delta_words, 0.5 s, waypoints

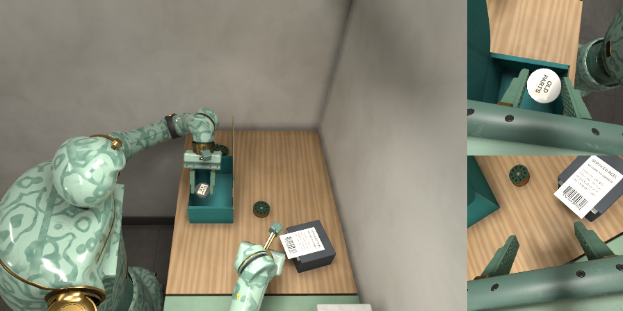R 89 848 404, 18 81 56, 95 1 -32, 84. L -91 849 610, -4 83 -56, -100 -1 5, 48. Base. Camera 986, 1 75 66, 100 -1 0

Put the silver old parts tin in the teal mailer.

R right 0 L right 12 down 61 tipaway 0 close 10 B500500500
